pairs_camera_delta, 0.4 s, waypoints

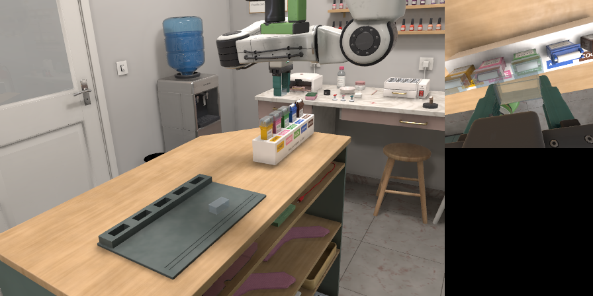R 223 -215 1402, 6 94 34, 59 -31 74, 54. Base. Camera 531, -6 -94 -35

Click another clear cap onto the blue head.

position x=+54 y=-1 z=+73 rotation rx=+0.1 ry=-2.9 rz=-1.3 grip=-10 | base forward=+0 left=+0 turn_left=+0.0
